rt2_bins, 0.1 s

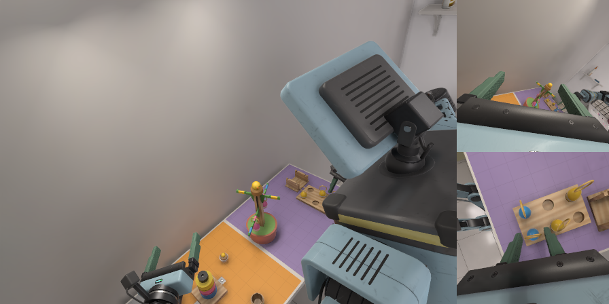R 359 -267 61, 14 38 -91, 99 -14 9, 44. L 428 420 397, 70 -71 -7, -65 -68 34, 110. Base. Camera -16 535 951, 65 -49 -58, -68 -72 -16

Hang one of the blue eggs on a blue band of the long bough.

0 128 128 128 128 128 128 189 128 128 128 128 128 128 0 128 128 128
